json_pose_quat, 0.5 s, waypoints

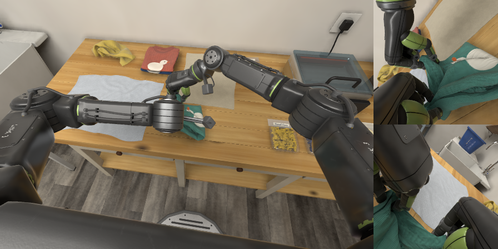R 535 117 927, -1 15 -99, -5 99 15, 3, tips 15 24 124, 19 38 121, 6 45 63, -10 43 56, -22 42 51. L 424 121 927, -2 22 -97, -99 -10 0, 0, tips 16 -51 122, 15 -69 125, 7 -45 63, -10 -43 56, -22 -41 51. Base. Head 8 56. Camera 107 10 1427, 54 8 -83, 14 -99 0
{"right": {"position": [0.535, 0.117, 0.927], "rotation": [0.002, 0.023, -0.997, -0.077], "gripper": 0.003, "thumb": [0.015, 0.024, 0.124], "index": [0.019, 0.038, 0.121], "middle": [0.006, 0.045, 0.063], "ring": [-0.010, 0.043, 0.056], "little": [-0.022, 0.042, 0.051]}, "left": {"position": [0.424, 0.121, 0.927], "rotation": [0.076, -0.738, 0.665, 0.084], "gripper": 0.000, "thumb": [0.016, -0.051, 0.122], "index": [0.015, -0.069, 0.125], "middle": [0.007, -0.045, 0.063], "ring": [-0.010, -0.043, 0.056], "little": [-0.022, -0.041, 0.051]}, "base": [0.000, 0.000, 0.000], "head": [0.141, 0.977]}

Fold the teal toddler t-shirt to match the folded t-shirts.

{"right": {"position": [0.534, 0.113, 0.933], "rotation": [0.004, 0.024, -0.996, -0.086], "gripper": 0.000, "thumb": [0.021, 0.067, 0.104], "index": [0.026, 0.009, 0.097], "middle": [0.006, 0.044, 0.063], "ring": [-0.011, 0.042, 0.056], "little": [-0.021, 0.042, 0.051]}, "left": {"position": [0.424, 0.116, 0.933], "rotation": [0.081, -0.737, 0.665, 0.094], "thumb": [0.022, -0.084, 0.098], "index": [0.022, -0.030, 0.106], "little": [-0.021, -0.041, 0.052]}, "head": [0.139, 0.976]}
